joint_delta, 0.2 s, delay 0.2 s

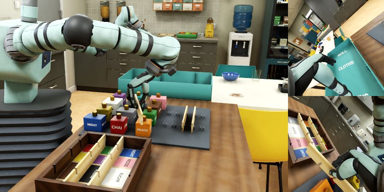R joints 95 71 -95 77 -115 141 -32, 456 -375 136, 1 0 -100, -100 -2 -1, 1, tips 13 31 104, 20 45 106, 5 45 105. L joints 61 45 -12 103 94 -135 85, 565 243 240, 0 0 -100, -100 0 0, 81, tips 13 10 103, 18 -89 104, 3 -90 105. Torso joints 243. Base. Camera 357 -1286 438, 12 95 -28, 99 -12 1

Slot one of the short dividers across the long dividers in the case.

R297644718517677380896499t502513496i498492497m500495497 L498498500499496502498500 T501 B500500500
